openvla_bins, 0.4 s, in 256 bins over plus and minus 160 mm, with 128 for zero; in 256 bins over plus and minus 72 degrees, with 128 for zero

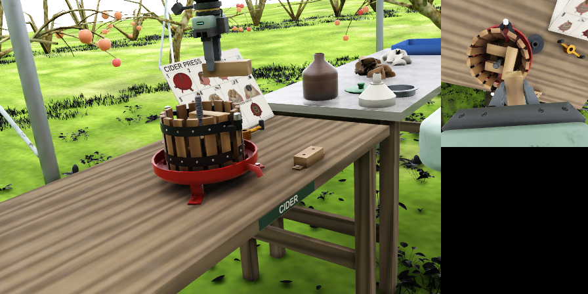R -16 -208 1149, 11 95 31, 36 -32 87, 35. Base. Camera 445, -10 -95 -30

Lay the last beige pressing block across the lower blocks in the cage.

65 164 109 131 154 136 59 128 128 128
